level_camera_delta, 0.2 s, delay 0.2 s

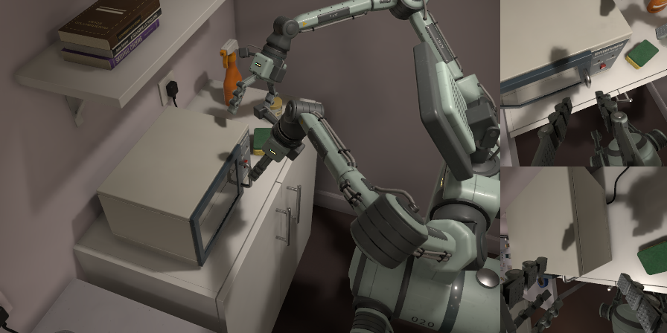R -39 781 988, -43 80 -41, 57 60 57, 116. L -4 803 819, -36 88 30, 54 -6 84, 45. Camera 1779, -3 70 71, 100 4 0

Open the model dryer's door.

R485516504494505505500 L500508526494497504500
